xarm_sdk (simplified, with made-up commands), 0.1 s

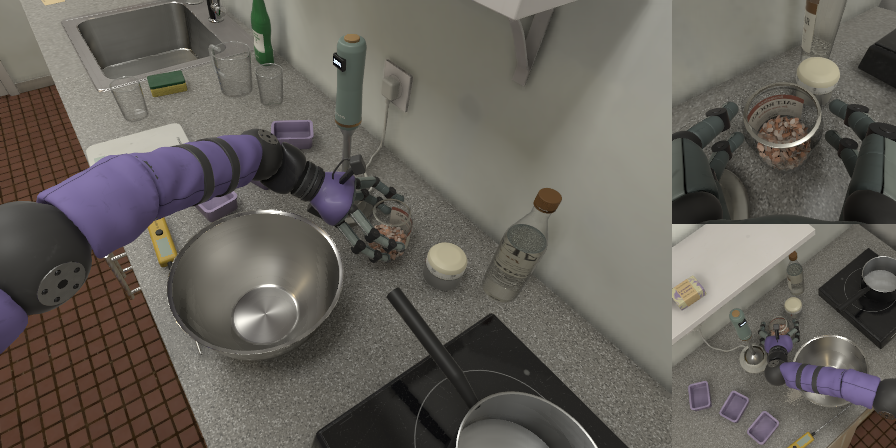R 628 561 891, 84 -10 -53, -11 -99 0, 92, tips 18 -54 147, 18 54 146, -18 54 146, -18 -54 146. Camera 518 82 1432, 3 67 -75, 100 -2 2
arm.set_servo_cartesian([628.4, 560.8, 890.8, 179.9, -58.2, -6.3])
arm.set_gripper_position(621)
arm.move_thumb(18.4, -54.1, 146.7)
arm.move_index(18.4, 54.0, 146.4)
arm.move_middle(-18.4, 54.0, 146.5)
arm.move_ring(-18.4, -54.0, 146.5)

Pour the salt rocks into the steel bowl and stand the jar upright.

arm.set_servo_cartesian([628.7, 560.7, 890.6, 179.9, -58.2, -6.3])
arm.set_gripper_position(610)
arm.move_thumb(18.4, -50.2, 146.7)
arm.move_index(18.4, 51.7, 146.4)
arm.move_middle(-18.4, 51.7, 146.4)
arm.move_ring(-18.4, -51.7, 146.4)
